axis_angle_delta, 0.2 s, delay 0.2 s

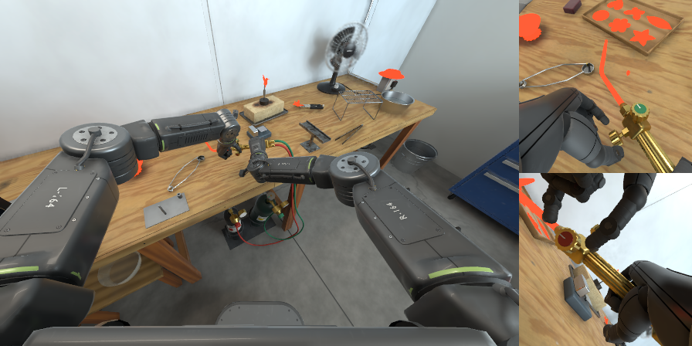R 716 12 861, 70 -16 -69, 70 30 64, 0, tips -7 20 101, 16 27 64, 8 28 52, -7 26 54, -15 25 56. L 665 103 878, 29 -47 -83, -20 -88 43, 21, tips 13 -16 104, 13 -62 106, 5 -37 62, -8 -33 56, -18 -33 50. Base. Head 0 49. Camera 134 1 1357, 66 0 -75, 0 -100 0

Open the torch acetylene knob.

right position: -0.1 0.0 0.1; rotation: 0.19 0.86 0.47 0.2; index: -0.1 -0.2 -0.2; middle: 0.0 0.3 0.0; ring: -0.1 0.4 -0.1; little: 0.1 0.0 -0.2
left position: 0.2 -0.6 -0.9; rotation: 0.81 0.58 0.11 0.2; gripper: 2.1; thumb: 0.0 0.0 0.0; index: 0.0 0.0 0.0; middle: -0.1 0.0 0.0; ring: 0.0 -0.1 0.0; little: 0.0 0.0 -0.1
base: 0.0 0.0 0.0
